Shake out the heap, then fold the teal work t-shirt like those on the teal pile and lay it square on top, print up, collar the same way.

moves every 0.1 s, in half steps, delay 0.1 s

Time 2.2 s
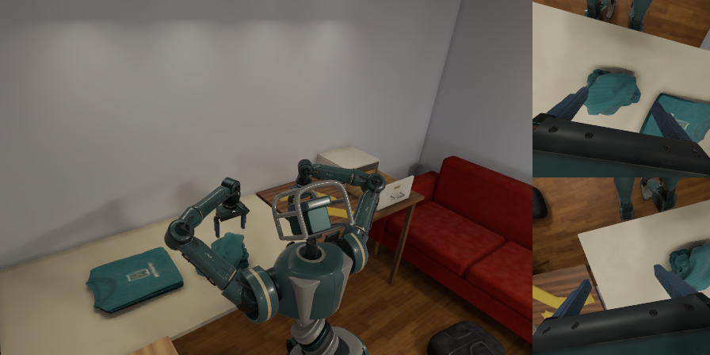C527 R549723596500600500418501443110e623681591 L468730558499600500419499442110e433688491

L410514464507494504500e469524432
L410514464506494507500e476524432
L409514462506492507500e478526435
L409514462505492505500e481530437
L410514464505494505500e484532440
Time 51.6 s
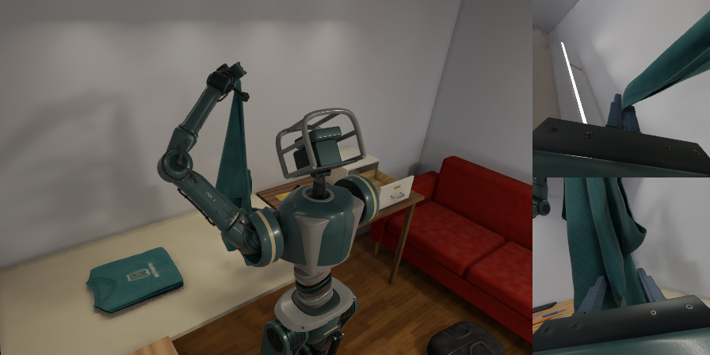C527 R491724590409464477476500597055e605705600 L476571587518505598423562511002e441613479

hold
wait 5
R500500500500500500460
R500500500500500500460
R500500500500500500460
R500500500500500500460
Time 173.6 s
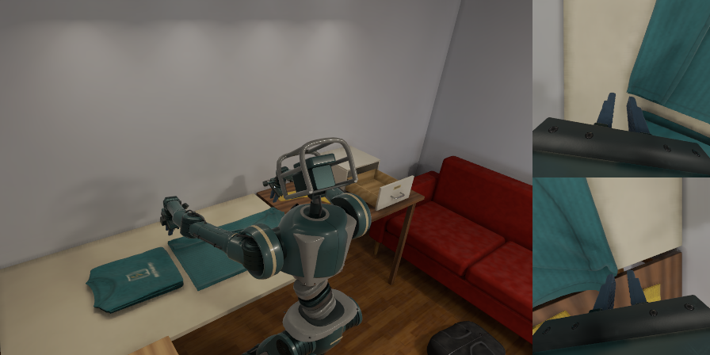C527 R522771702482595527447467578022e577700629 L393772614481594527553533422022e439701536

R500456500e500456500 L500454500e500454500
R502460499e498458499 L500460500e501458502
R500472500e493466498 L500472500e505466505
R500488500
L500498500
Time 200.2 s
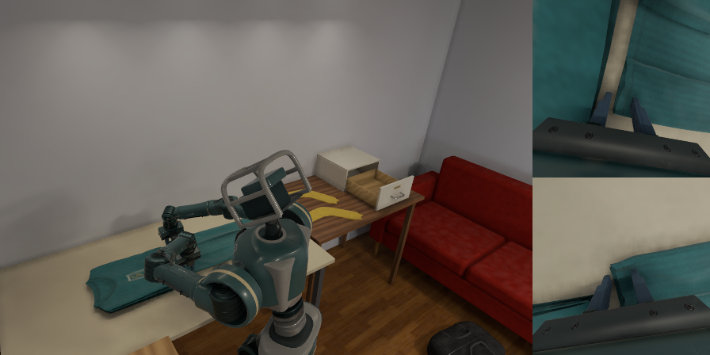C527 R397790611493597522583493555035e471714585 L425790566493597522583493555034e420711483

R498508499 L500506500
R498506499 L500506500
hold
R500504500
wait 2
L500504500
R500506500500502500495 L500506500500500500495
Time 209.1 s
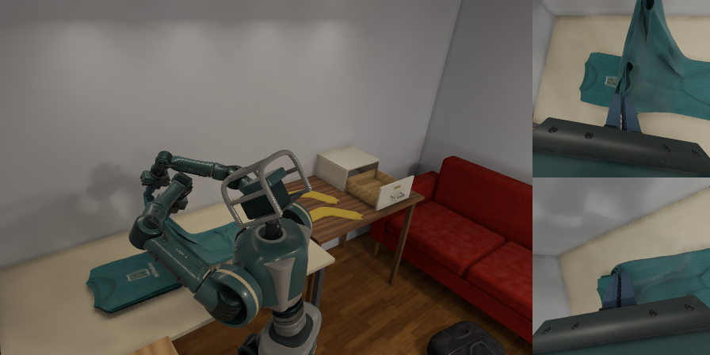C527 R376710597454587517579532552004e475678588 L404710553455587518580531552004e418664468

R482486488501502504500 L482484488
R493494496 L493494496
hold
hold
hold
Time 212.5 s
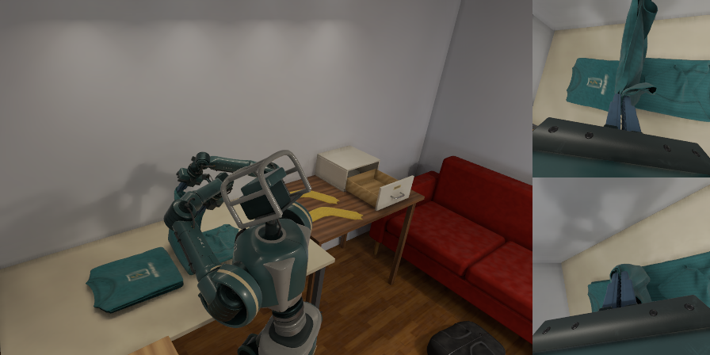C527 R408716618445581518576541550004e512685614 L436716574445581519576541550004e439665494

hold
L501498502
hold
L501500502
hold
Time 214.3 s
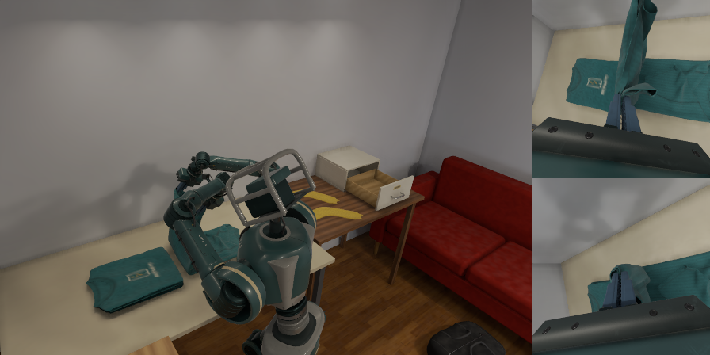C527 R408716618445582518576541550004e512684615 L436716574445581519576541550004e438664494

R470500475500498500500 L475500478498496501500 B495489494
R468500473501498502500 L471500477 B494488494
R467498471501496502500 L470500475500498500500 B494487494
R465498470e466490482 L468498473500498500500 B494486493
R461500471500498500500 L467500471500496500500 B494486492
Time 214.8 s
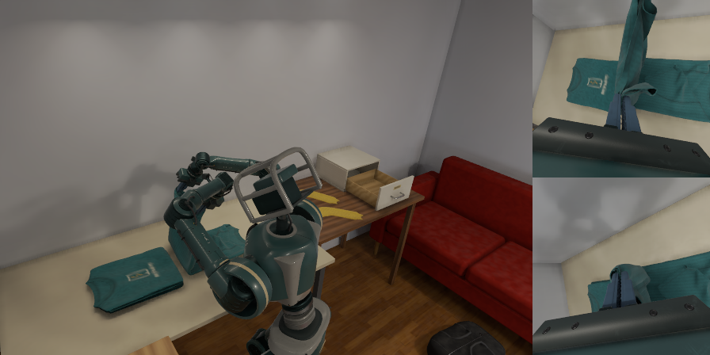C527 R408716618445581518576541550004e512683616 L436716574445581518576541550004e438663495

R461498469500498500500 L467500471 B494486492
R460498467498496501500 L465498470500496500500 B493485492
R460500465 L463500469500496500500 B493485492
R460500467501496502500 L465500468 B493485492
R457498464 L465500468500496500500 B493484492
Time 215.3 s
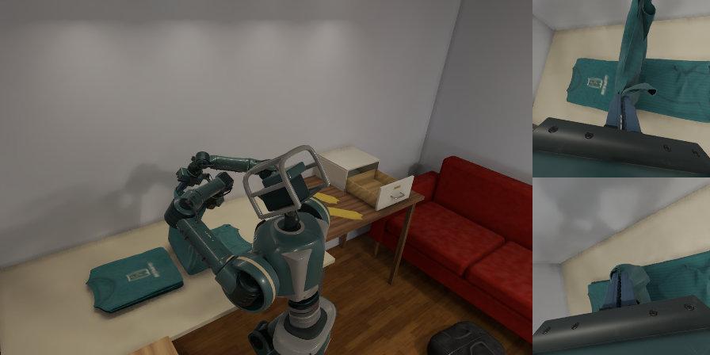C527 R408716618445582518576541550004e512682616 L436716574444581518576541550004e439663494

R457500464500496500500 L463500469 B493484492
R460500465500496500500 L463500471500496500500 B493484492
R460500465 L463500469 B493484492
R457498464501498502500 L463500469500496500500e485494467 B493484492
R460498467501496502500 L465498468 B493485491
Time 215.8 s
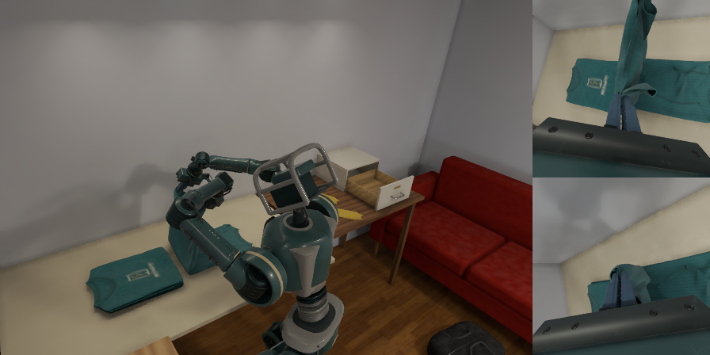C527 R408716618445581518576541550004e512682614 L436716574445581518576540551004e441663494

R460500467 L465498470498496501500 B493485491
R460500467500496500500 L465500470 B493485492
R462500467 L467500471500496500500 B494486493
R465500470500498500500 L467500471 B494487493
R466500472501498502500 L469500475500498500500 B494487493
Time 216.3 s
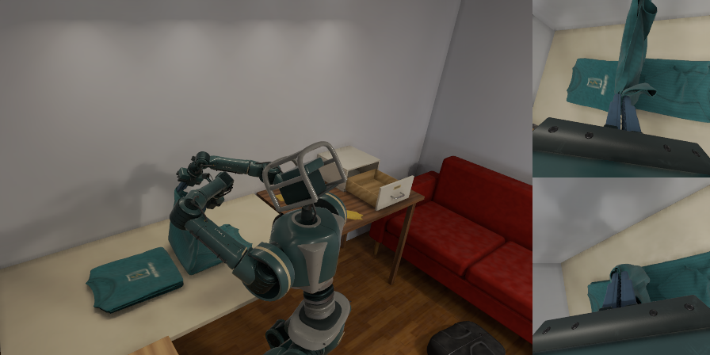C527 R408716618445582518577541550004e512682609 L436716574445581518576541550004e444663493

R466500474 L471500477500498500500 B494487494
R470498475500498500500 L475500478 B495488494
R471498477500496500500 L475500478500496500500 B496490494
R473500478 L476500480 B496491495
R476500481 L479498483 B496491496
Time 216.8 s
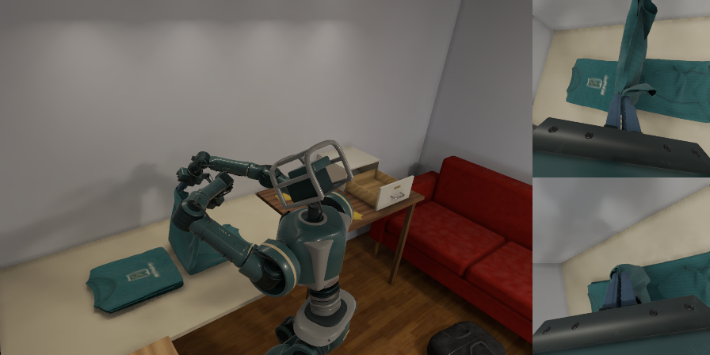C527 R408716619445582518576541550004e512683602 L436716574445581518576541551004e446664492

R481500482 L484498486 B496492496
R484500486500498500500 L486500487500498500500 B497493496
R485500490 L487500489 B498495497
R487500491 L490500492 B498496498
R492500492 L492500494 B498497499
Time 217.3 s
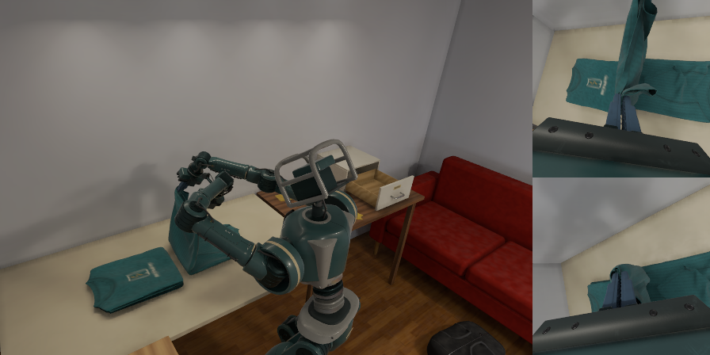C527 R408716619445582518577540550004e510684592 L436716575445581518576541550004e448664492

R497500495501500502500
R498500499e494498487 L499500498
Re492498479
hold
hold
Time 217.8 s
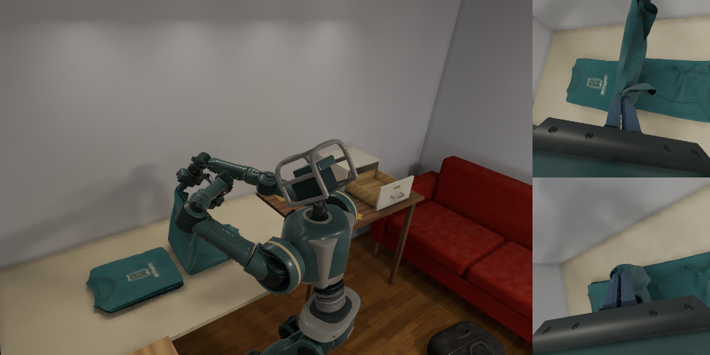C527 R408716618445582518577540550004e510684588 L436716574445581518576541550004e448664492

hold
hold
R500500500
hold
hold
hold
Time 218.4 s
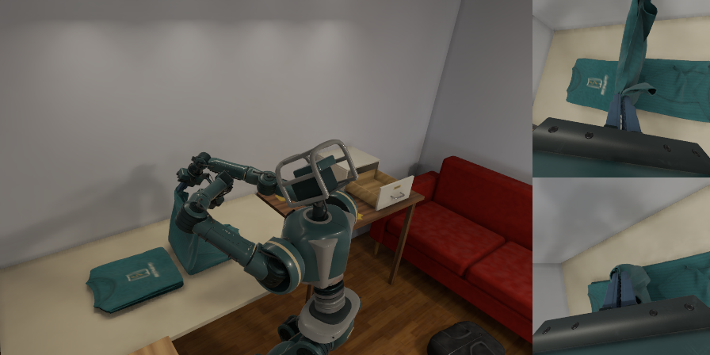C527 R408716618445582518576541550004e510684589 L436716574445581518576541550004e448664492

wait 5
R507512504499500498500 L509512504499500498500
R517522508499498496500 L519524507499498496500
R522528513498498494500 L522532511498498494500
R522528511497498495500 L521530509497498495500
R523530510498496492500 L523532510497498490500
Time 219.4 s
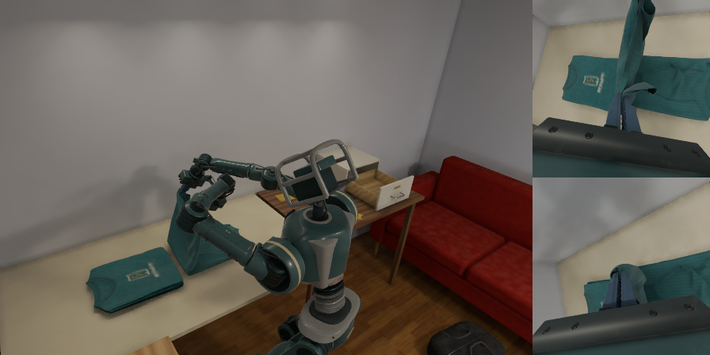C527 R411721620447583517577539550004e515682600 L440721576447583517577539550004e448667495

R527530517497496490500 L527532516497496488500
R528532519497496488500 L528532519497496488500
R527532517497496488500 L528532519497496488500
R527536516496498486500 L527534517499498488500
R528536519496498486500 L529536517498498486500
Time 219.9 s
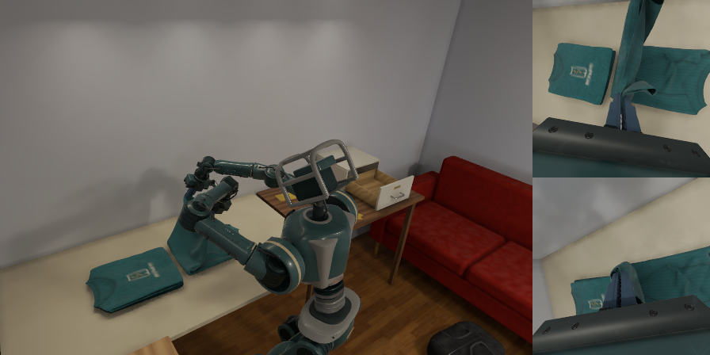C527 R418729624455588513579533552004e518684606 L446729580455588513579533552004e449671502

R528538519496498486500 L528536519498498486500
R528538519499498488500 L528538519497498488500
R529538517498496486500 L528538519497498488500
R530536519498496486500 L528538519499498488500
R528538519499498488500 L530536519499498488500
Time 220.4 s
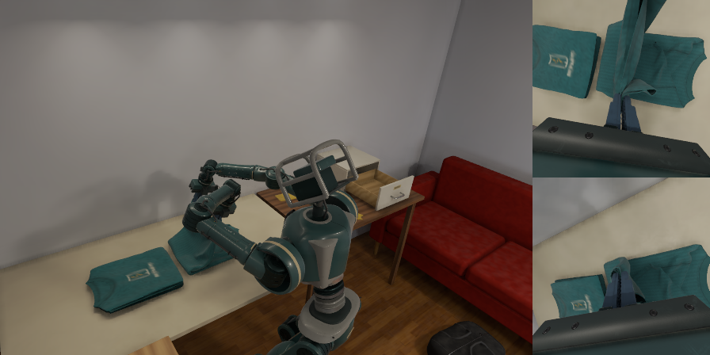C527 R426739629466593510581524554004e519688609 L454739585465593510581524553004e450677509

R528538519499500490500 L530538519499498488500
R530536519499500490500 L530538519499498490500
R530538519499498490500 L527538517499498490500
R528538519499498490500 L528538519499500490500
R526534518499500490500 L526534518499500490500
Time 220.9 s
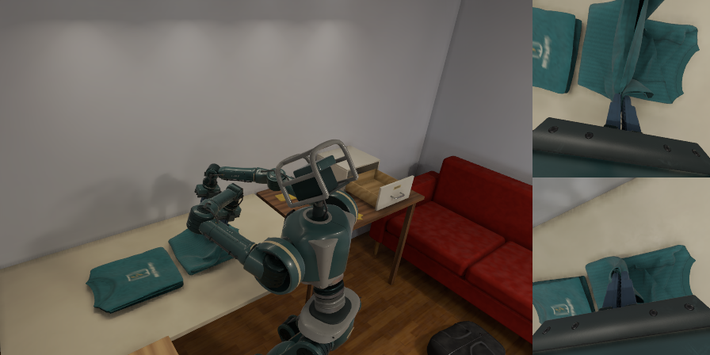C527 R434749634475596509582517554004e521692613 L462749590475596509582517554004e452684516

R518522512 L517520510
R507508504499500498500 L507508502
hold
L500500500
hold
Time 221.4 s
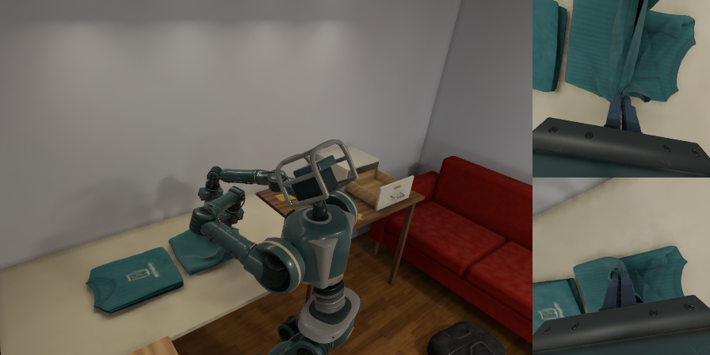C527 R437753636478597509583514554004e521693613 L465753592478597508583514554004e453686517

hold
R499500498
L498498501
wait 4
R510512508 L510514506
R520526513501500498500 L520526513
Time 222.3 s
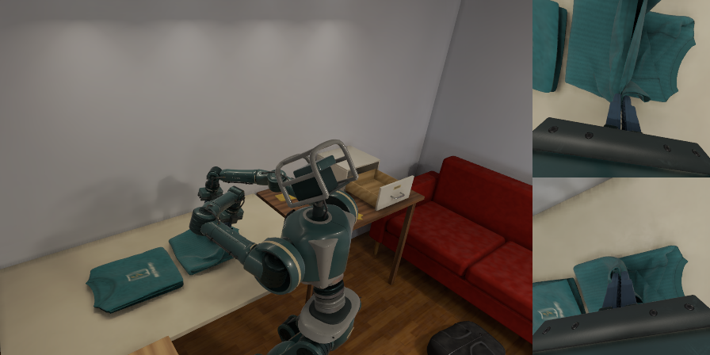C527 R437754636478597509583514554004e522693614 L465754592478597508583514554004e453686518

R526532520 L527534517501500498500
R526532518 L527532517
R526530518 L525532516
R525532516501500498500 L525532516502498499500
R526534518 L525534516501498498500
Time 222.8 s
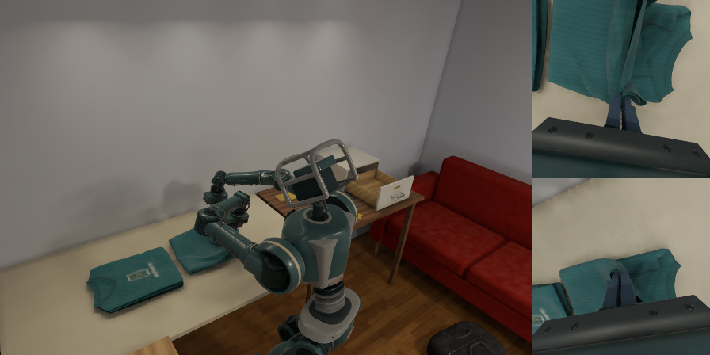C527 R444762641479597509583512554004e528696621 L472762597479597509583512555004e456692523

R525534516501500498500 L525534516501500498500
R526534518501500498500 L525536516
R523534517 L523534517501500498500
R521534515 L523532515
R520532513 L518530514
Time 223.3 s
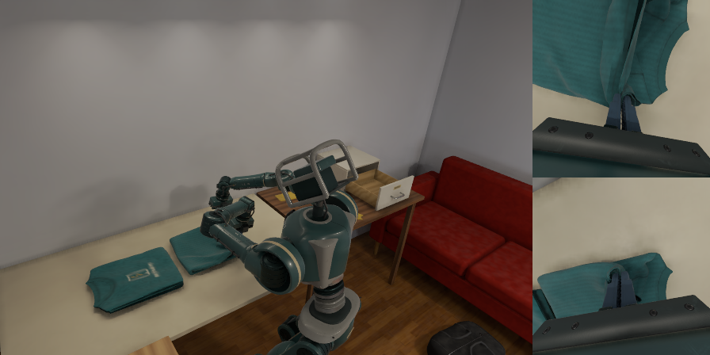C527 R450771645481598510583511555004e532699625 L478771601481598510583510555004e461697528

R518530512 L520532511
R515528510 L517528510
R510518508 L510518506
R505506503
hold
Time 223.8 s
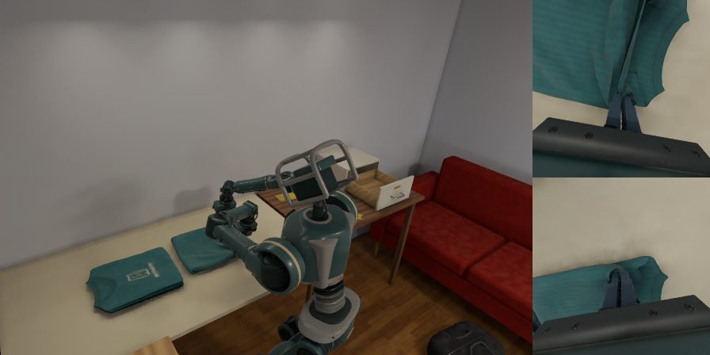C527 R454777647481598510583511555004e535701627 L481777603481598510583510555004e464701531

hold
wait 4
R505508505501500498500 L505508505
R511518510 L511518510502500499500
R514524513503500497500 L516522512
R514522513 L514520513501500498500
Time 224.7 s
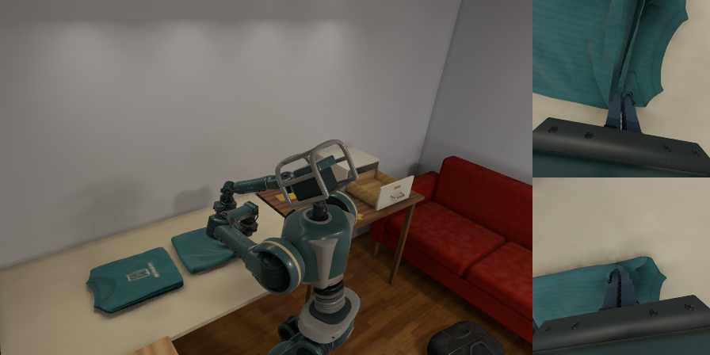C527 R455779649482598511583510555004e535703627 L483779604481598511583510555004e465703533

R511518510501500498500 L511518510
R508516508 L508518506
R508516506 L510516506
R508516506 L510514508
R510516508 L510516508
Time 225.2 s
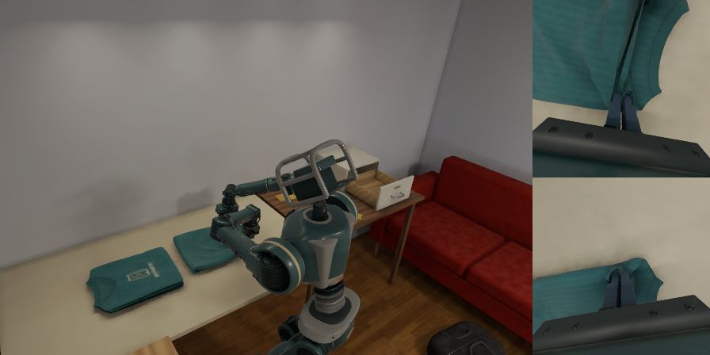C527 R458784651483598512583508555004e536705628 L486784606482598511583509555005e468706535

R510516508 L508518506
R507512504 L505512503
hold
hold
hold
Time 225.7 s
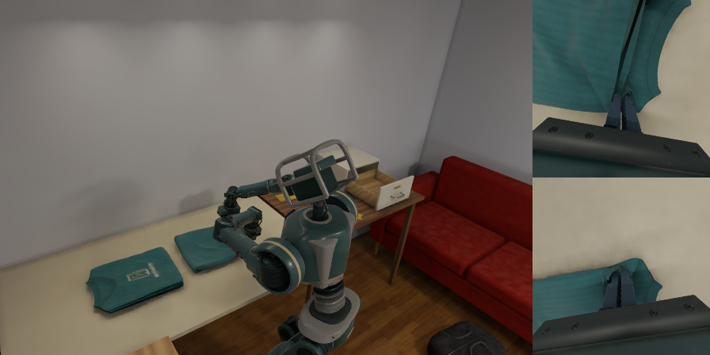C527 R459787652483598512583508555004e537706628 L487787607482598511583509555005e470708536

hold
hold
L500502500
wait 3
R501500502500500500518 L502500501500500500516
R502498501
L502498501
R502498501 L502498501
R505498503 L505498503
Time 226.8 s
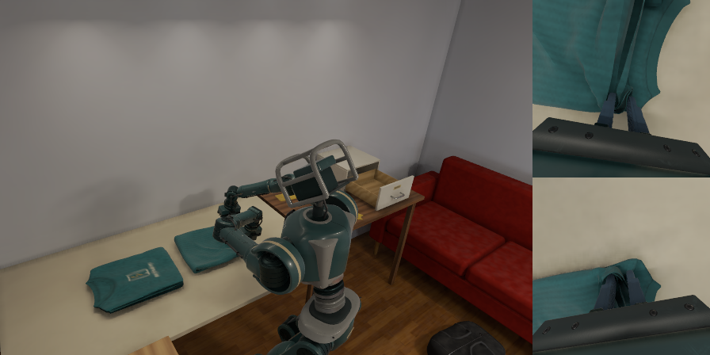C527 R460786652483598512583508555022e537706628 L488787608482598511583509555021e470708536

R507498504 L508498506
R508498506 L508498508
R510500508 L506498509
R510500508 L506500513
R510498506 L504498522
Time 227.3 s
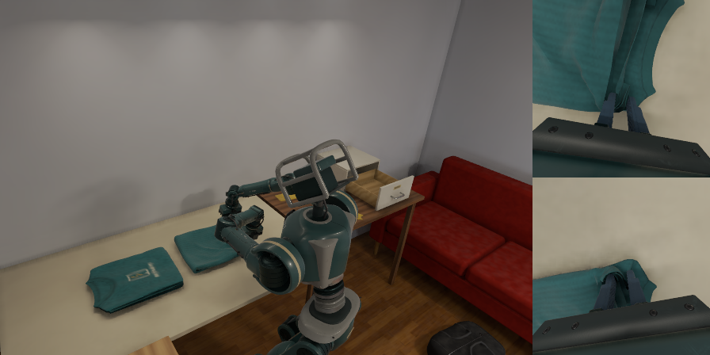C527 R462786654483598512583508555022e540705630 L489786609482598511583509555021e473708538

R507496504 L494498531
R507494504 L485498535
R503488505 L480496534
R502482506 L481492530
R498470507501500502500 L489476520502500501500e510498506
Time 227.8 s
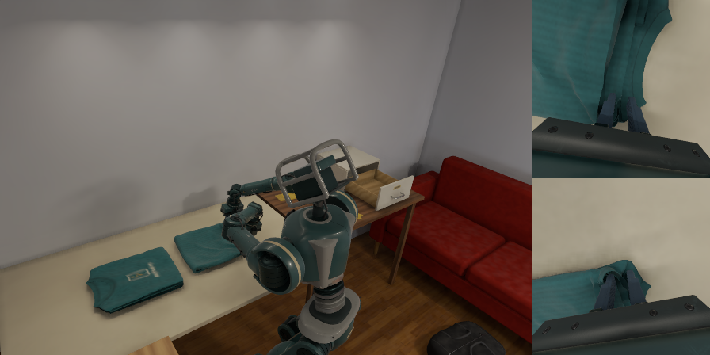C527 R463784655483598512583508555022e541703631 L487785617482598511583509555021e480710542

R496464507501500504534 L500460506503500503534e491484496
R497464503501500504500 L506456490503502505500
R499470496501502504500e510474508 L509464479502502506500
R498472492502502506500 L507470473500500506500
R497472490500500506500 L509470473500500506500
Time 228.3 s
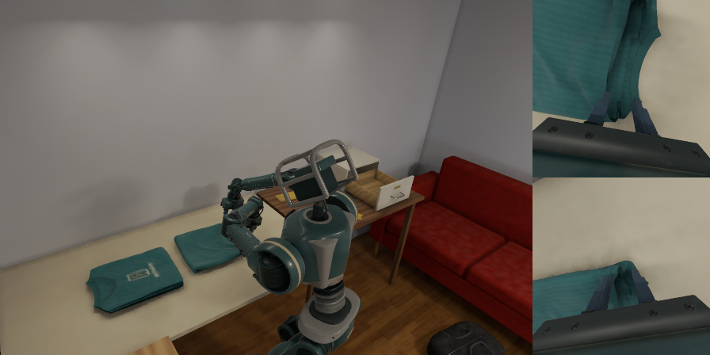C527 R463775655480597513583510554047e544698633 L487776616479597513583511554048e475704539

R498474492500500506500 L512470474
R498474494 L510472475499500504500
R498484494501500502500 L506482484
hold
hold
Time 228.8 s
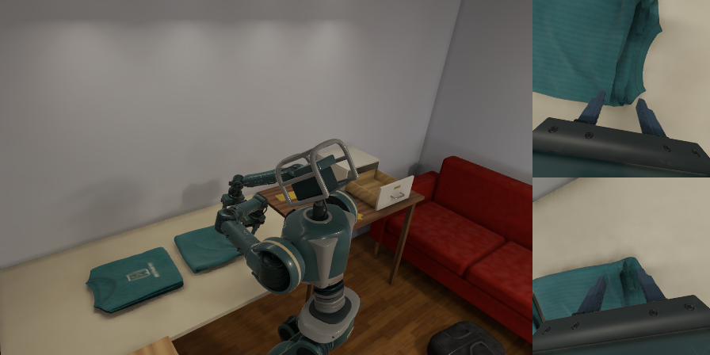C527 R462770653476596513583513555056e546695634 L489770611475596513583514554055e472699537

hold
R500518500493498498529 L505520495495500497527
R499536498488498495500 L506538490492498494500
R498546499486498493500 L506546490490498494500
R498542499486498493500 L506542490490498494500
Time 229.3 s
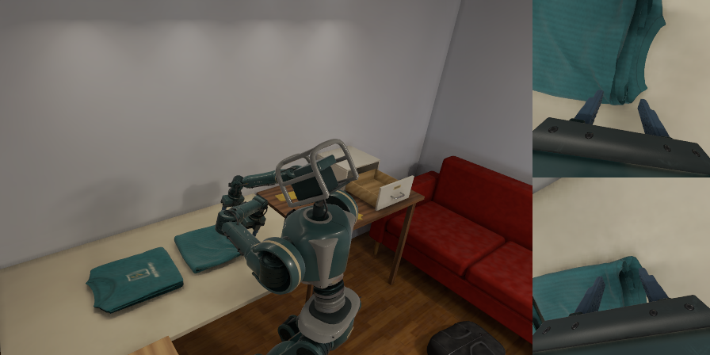C527 R462775653478597507583514555070e543700633 L490775609478597509583514555071e473703538

R500540500 L504538493
R500536500 L501536498
R500534500 L500534500
R500532500 L500532500500500500500
R498524501 L498524501
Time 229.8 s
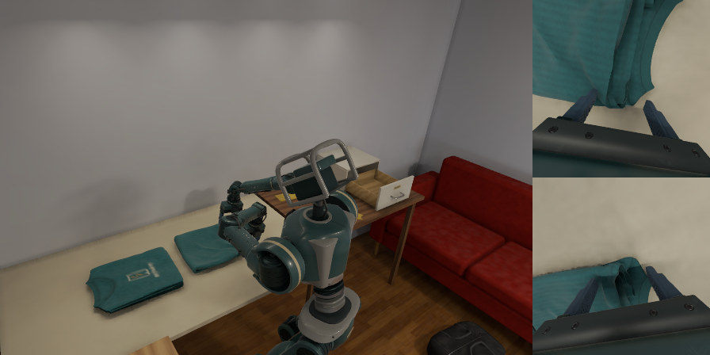C527 R462785653481598502583515554085e540706630 L491785608479598505583514554082e475709539

R500518500 L500516500
R500514500 L500512500
R500512500500500500493 L501512502500500500493
R502508501 L503510503
R505506503500500500486 L507506504500500500486
